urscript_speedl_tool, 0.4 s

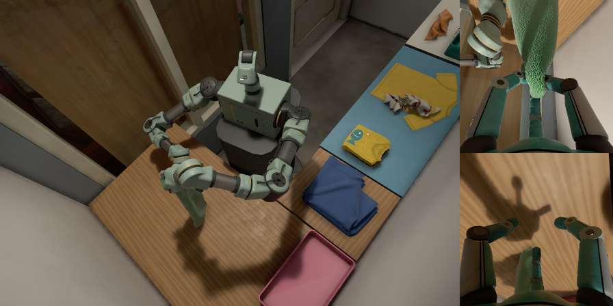R -401 1325 566, -1 100 0, 97 1 -22, 68, tips 0 -42 147, 36 21 147, -36 21 147. L -388 939 391, -61 75 25, 2 33 -94, 5, tips 0 10 147, 12 -8 145, -4 -6 147. Base. Camera 2204, -14 88 45, 99 16 0

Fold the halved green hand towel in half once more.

speedl(in_tool([0.000, 0.000, 0.000, 0.00, 0.00, 0.00]), a=5) # right
rq_move(134) # right
set_thumb([0.000, 0.000, 0.000]) # right
set_index([0.000, 0.000, 0.000]) # right
set_middle([0.000, 0.000, 0.000]) # right
speedl(in_tool([0.081, 0.046, -0.041, -0.01, 0.04, -0.02]), a=5) # left
rq_move(203) # left
set_thumb([0.000, 0.000, 0.000]) # left
set_index([0.000, 0.000, 0.000]) # left
set_middle([0.000, 0.000, 0.000]) # left
set_base([0.000, 0.000, 0.000])
